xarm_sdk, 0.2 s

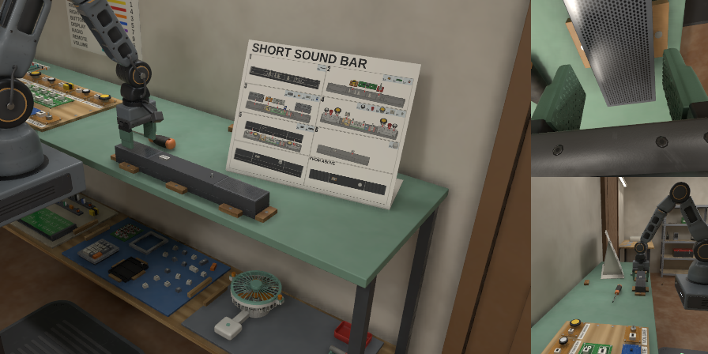R 389 -63 81, 0 0 -100, -100 -2 0, 70. Base. Camera -518 -1152 695, 72 52 -46, 60 -80 4
arm.set_servo_cartesian([389.1, -62.7, 81.1, 179.8, 0.1, -88.9])
arm.set_gripper_position(633)
base.move(0.0, 0.0, 0.0)

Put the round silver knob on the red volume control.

arm.set_servo_cartesian([389.9, -67.7, 92.0, 179.8, 0.1, -87.9])
arm.set_gripper_position(316)
